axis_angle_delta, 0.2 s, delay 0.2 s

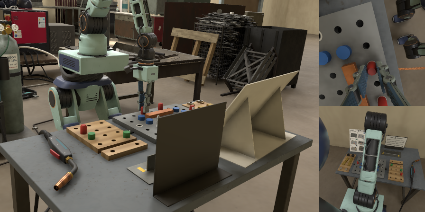R 379 38 53, 0 0 -100, -100 0 0, 22. Base. Camera 1393 -827 488, -69 65 -31, 67 74 7

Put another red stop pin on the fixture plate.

gripper: 3.3
